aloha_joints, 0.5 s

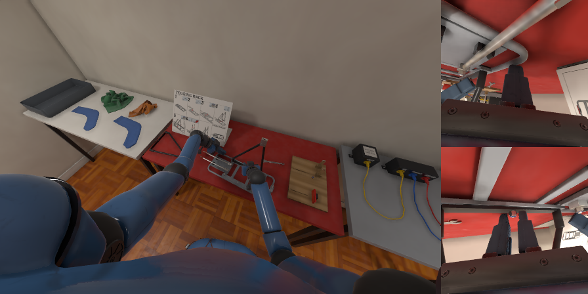R joints -18 2 94 -5 -49 6, 594 -67 35, 72 16 -67, -22 98 0, 16. L joints 3 40 38 46 -75 -94, 669 88 28, 13 -69 -71, 98 18 1, 0. Torso joints 645. Base. Camera 102 12 805, 61 10 -78, 17 -99 0
[0.047, 0.691, 0.656, 0.801, -1.311, -1.639, 0.00, -0.307, 0.042, 1.635, -0.082, -0.851, 0.113, 0.17, 0.645, 0.000, 0.000, 0.000]

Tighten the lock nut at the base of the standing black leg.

[0.046, 0.700, 0.625, 0.796, -1.296, -1.648, 0.00, -0.277, 0.043, 1.628, 0.018, -0.840, -0.021, 0.00, 0.645, 0.000, 0.000, 0.000]
